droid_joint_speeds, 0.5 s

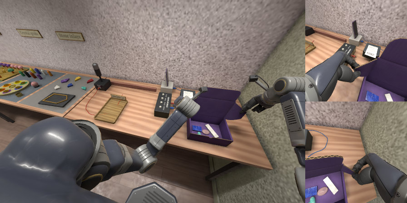R joints 21 74 -45 54 41 -90 41, 671 -207 193, -18 26 -95, 90 -34 -26, 0, tips 15 39 123, 22 51 125, 8 52 124, -10 43 56, -22 42 51. L joints -25 33 -1 100 -29 -94 84, 572 71 172, 47 -37 -80, -54 -84 7, 0, tips 16 -39 124, 25 -51 126, 9 -51 124, -10 -43 56, -22 -42 51. Torso joints 562. Base. Head 30 44. Camera 105 40 627, 62 36 -70, 50 -87 0

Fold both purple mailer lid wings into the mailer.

[-0.15, 0.09, -0.07, -0.12, -0.12, -0.31, 0.65, 1.00, 0.000, 0.000, 0.000, 0.000, 0.000, 0.000, 0.000, 0.000, 0.000, 0.000, 0.000, 0.000, 0.000, 0.000, 0.000, -0.26, 0.19, -0.04, -0.32, -0.44, -0.34, 0.69, 1.00, 0.000, 0.000, 0.000, 0.000, 0.000, 0.000, 0.002, -0.003, 0.002, 0.000, 0.000, 0.000, 0.000, 0.000, 0.000, 0.001, 0.000, 0.000, 0.000, 0.00, 0.00]
